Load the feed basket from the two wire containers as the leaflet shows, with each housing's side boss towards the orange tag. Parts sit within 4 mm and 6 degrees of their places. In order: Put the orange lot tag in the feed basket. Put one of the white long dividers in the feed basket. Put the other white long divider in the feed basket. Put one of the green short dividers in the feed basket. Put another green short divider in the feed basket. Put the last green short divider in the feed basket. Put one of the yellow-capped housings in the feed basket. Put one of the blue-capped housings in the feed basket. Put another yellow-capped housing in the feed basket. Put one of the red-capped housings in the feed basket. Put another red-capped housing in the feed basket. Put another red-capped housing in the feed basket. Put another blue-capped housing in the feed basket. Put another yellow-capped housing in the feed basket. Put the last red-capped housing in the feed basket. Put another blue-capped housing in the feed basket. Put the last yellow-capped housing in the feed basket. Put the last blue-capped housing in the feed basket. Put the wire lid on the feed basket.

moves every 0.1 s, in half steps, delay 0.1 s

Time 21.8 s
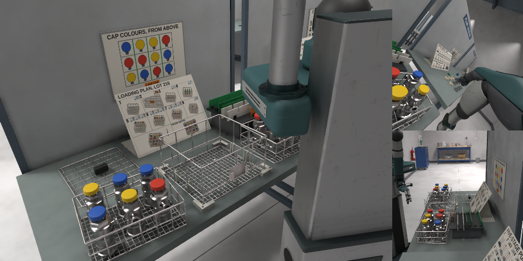C528 R621604505519588544541452577096t515488623i521606624m504606625e616488485

hold
Rt507504501i500503499m500501500
Rt537527501i501509496m500509499
Rt558557487i503525486m500522495
Rt551582467i505531479m500539482
Rt512589453i505530475m500536479
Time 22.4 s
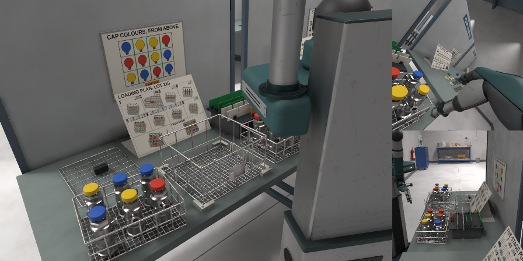C528 R621604505519588544541452577083t563523620i523621617m504622623e616488485

Rt487564462
Rt479534480i501505494m500508493
Rt489510495i500497502m501500499
Rt495503499i498481511m501488509
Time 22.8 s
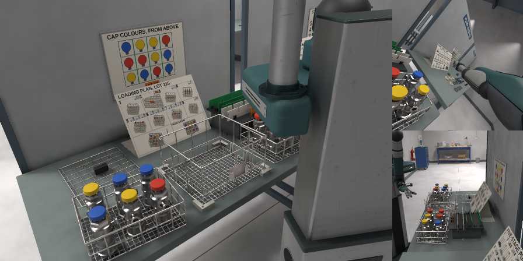C528 R621604505519588544541452577031t562600577i526640601m504651604e616488485

Rt501498501i497459511m501464515
Rt502497503i497449501m500446509
Rt504495503i499461492m500451500
Rt504496502m500468492
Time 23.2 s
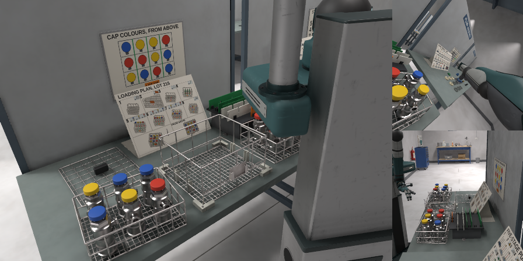C528 R621604505519588544541452577000t562599578i523592612m505606618e616488485

Ri500494496
hold
hold
R500494500
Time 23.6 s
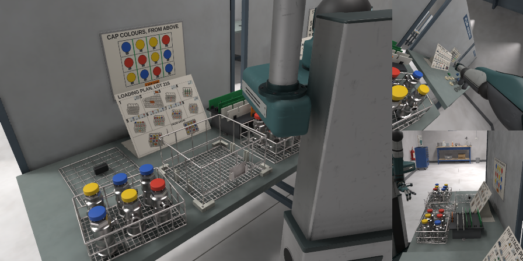C528 R621604505519588544541452577000t565595580i523581605m505584611e616488485

R500480500e500480500
R500464500e500466502
R500454500e500454500
R500452500e499450496
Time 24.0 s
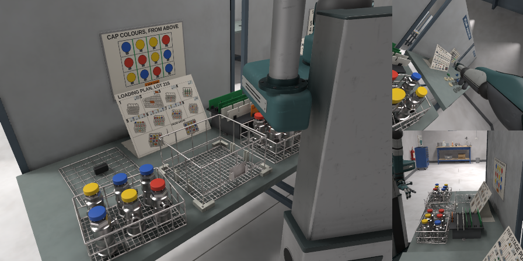C528 R621598505519588544541452577000t565595580i523581605m505584611e616481485

R500454500e499452496
R500460500e500460500
R500474500e502476507
R500490500
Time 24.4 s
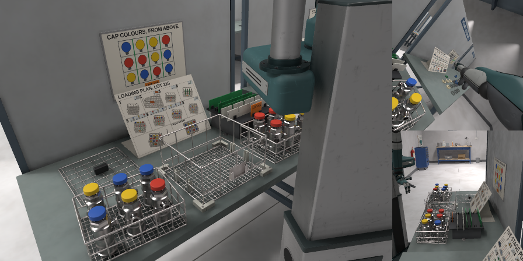C528 R621588505519588544541452577000t565595580i523581605m505584611e616472485

hold
hold
hold
hold
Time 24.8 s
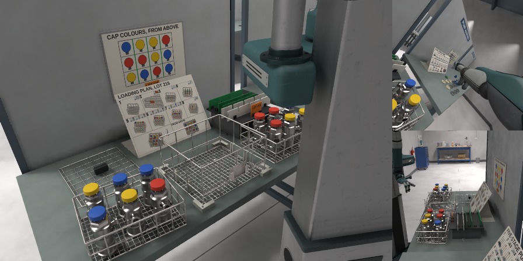C528 R621588505519588544541452577000t565595580i523581605m505584611e616472485

R510502500498502500500i499487493m500485492
R522506501498506501500
R541510502495510503500i500488492m500486492
R562516501491516504500i500497498m500497498
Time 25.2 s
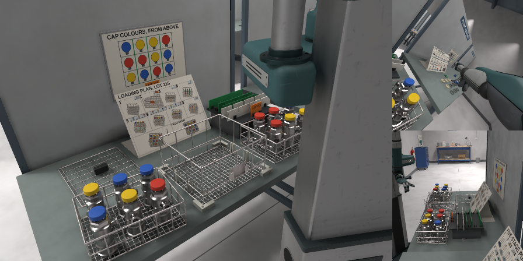C528 R624589505519588542544454577000t565595580i522569599m505571604e619471483

R579520499488520507500t499501500i500497498m500497498
R589524497487522509500t497502500i500497497m500496497
R594526495487522509500t495503499i500496497
R596524489487522509500t496502499i500496497m500496496
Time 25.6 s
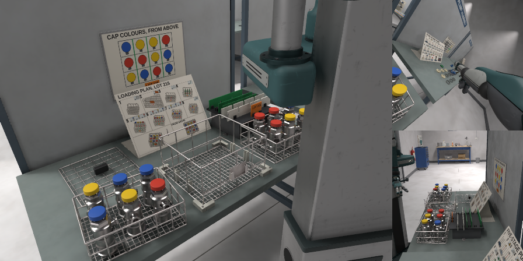C528 R642594505519593532558463573000t563596580i522565595m505566600e628469476

R593524484487520509500t502499500i500499499m500499499
R587524482487518509500
R572520483490514508500m500501501
R555516485492512506500
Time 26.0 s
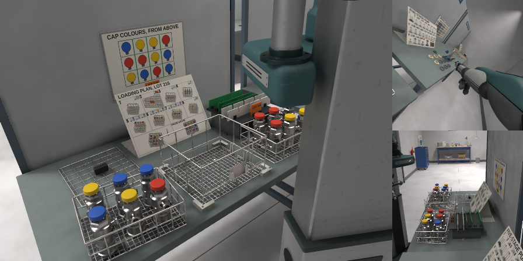C528 R659599502517596522569473567000t563597579i522563594m505564599e634468470

R533510490
R516502494
R505500495498502500500
hold
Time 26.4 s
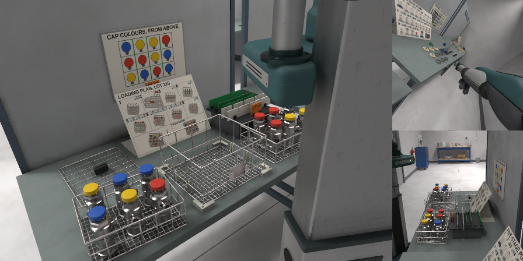C528 R666602500515597518573477564000t564596580i523563594m505565599e638469467

R502500500500500500500
R500500500
hold
hold
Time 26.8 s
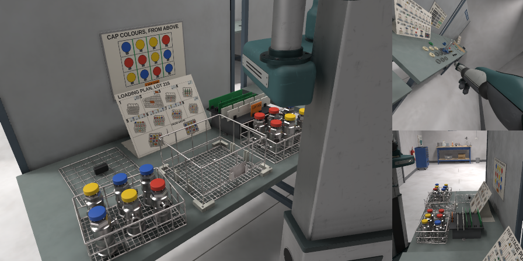C528 R667602500515597517574478564000t564596580i523563594m505565599e638469467

hold
Rt503492505
Rt501493504
Rt511486506
Rt525471507
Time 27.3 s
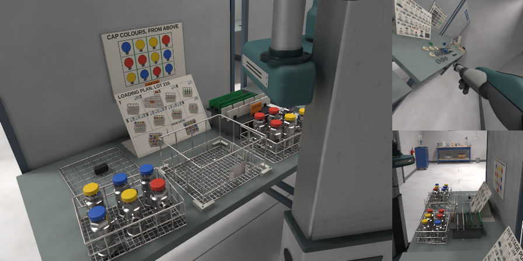C528 R667602500515597517574478564000t565590583i523563594m505565599e638469467

Rt525471506
Rt519470505
Rt508473507
Rt503475507
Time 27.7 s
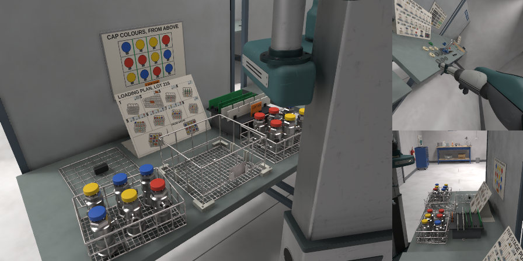C528 R667602500515597517573478564000t592558591i523563594m505565599e638469467

Rt502475506
Rt499473505
Rt499472503
Rt496472503
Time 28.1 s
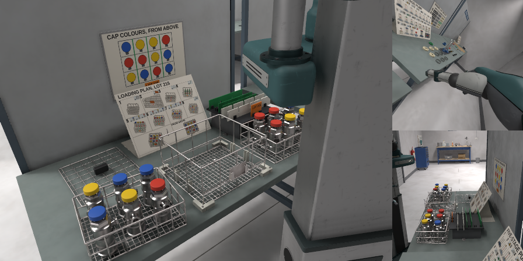C528 R667602500515597517573478564022t593527599i523563594m505565599e638469467

Rt495472500 B499500501
Rt492477502 B495500510
Rt490484504 B487500526
Rt490492505 B477499543
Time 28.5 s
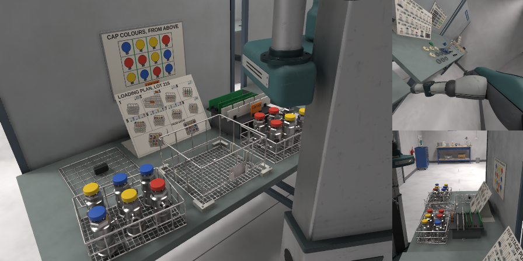C528 R665602500514597517572478566054t587495602i523563594m505565599e636469466

R499498498t488495507 B470499556
Rt486497508 B467498562
Rt483497509 B467498563
R500500502t484498507 B470498556
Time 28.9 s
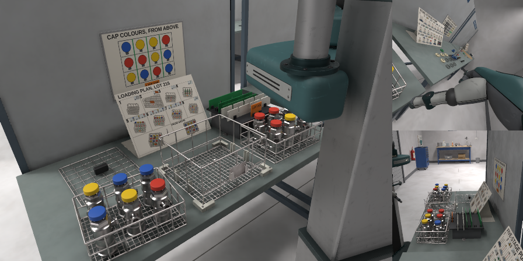C528 R649602499511597520560478577061t571488610i523563594m505565599e626469461

Rt484499506 B476499544
Rt483499506 B483499529
R501502502t480499505 B493500514
R501502502t478500505 B502500511
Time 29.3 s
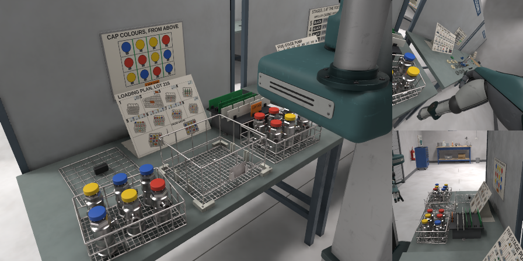C528 R638602497509597521550477584063t550486619i523563594m505565599e621469458

Rt480501503 B509500522
Rt479501502 B514500540
Rt482501501 B518501554
R498500501 B521501564
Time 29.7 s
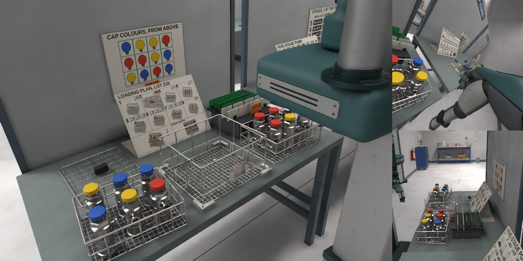C528 R626602505507597522543478587062t524487623i523563594m505565599e610469465

R498500501 B523501568
B523501568
B522501563
B518501554
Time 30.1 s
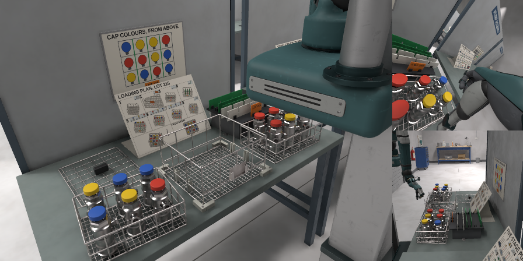C528 R594602518502597522524478594061t515488623i523563594m505565599e587469476

B514500542
B509500525
R502500499
R504500499
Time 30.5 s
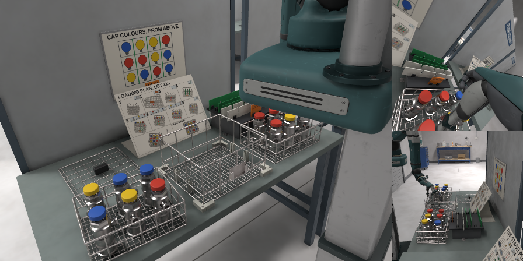C528 R577602522500597523514478596061t515488623i523563594m505565599e576469479

hold
hold
hold
hold
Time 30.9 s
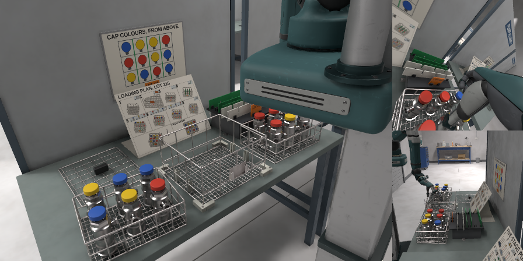C528 R578602522500597523515478596061t515488623i523563594m505565599e577469479

hold
R501500502498502501500
R500502508495504505500
R498502516487508509500
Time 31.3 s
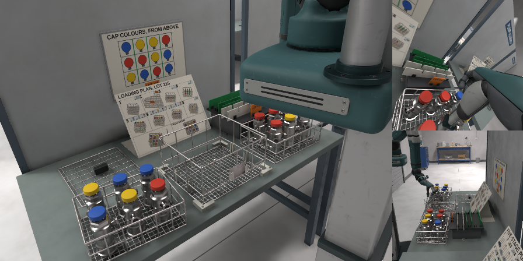C528 R578602523499598521516479597061t515488623i523563594m505565599e577469479

R498502524482512514500
R497504528477514517500
R497506530475516518500
R498504533473518518500
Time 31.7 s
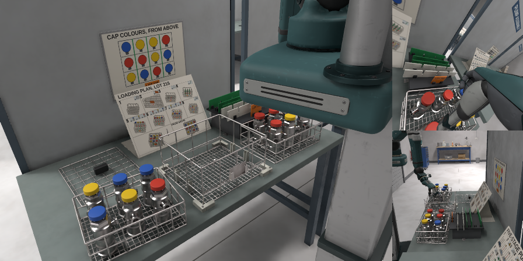C528 R577603527490599508526495596061t515488623i523563594m505565599e576466478

R498504533473518516500
R498504533474518514500
R498506533474520514500
R498506533474522514500
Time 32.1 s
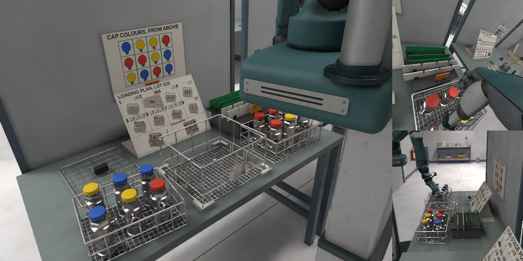C528 R576604533479597492537515592061t515488623i523563594m505565599e576467478

R499506531474520512500
R498506533473520510500
R499506531473522510500
R499506531473522508500
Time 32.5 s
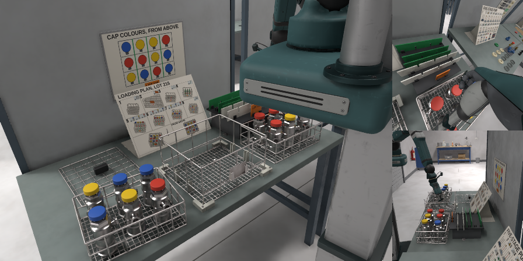C528 R575606541466591475550540577061t515488623i523563594m505565599e576474482

R499506531476520506500
R498506524478518505500
R498504518483514504500
R499502512489508501500
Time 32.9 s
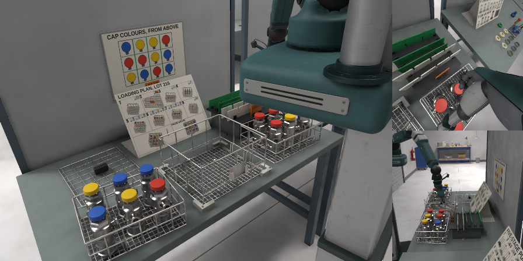C528 R574607546457583465558555560061t515488623i523563594m505565599e576483485

R499502506496504501500
hold
R500500500
hold
hold
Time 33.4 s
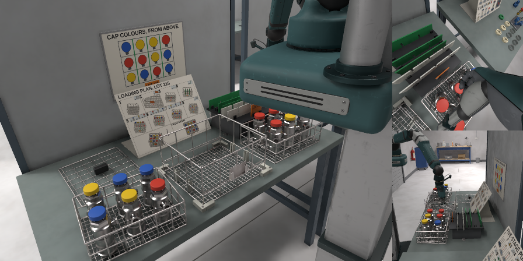C528 R574607547456582464559557557061t515488623i523563594m505565599e576485485

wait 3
R500500502500506500500
R497502505502516500500
R495504511504530501500
R494506515503542503500
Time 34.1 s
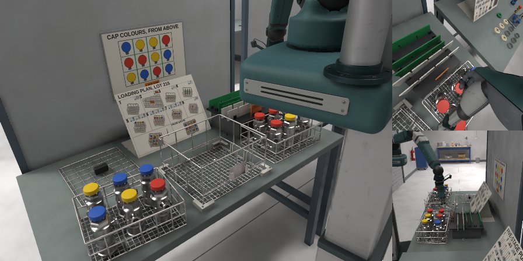C528 R573607548454582467562557554061t515488623i523563594m505565599e576485485

R491506518505552503500
R489508520507558504500
R488508522507560506500
R488508522505560505500
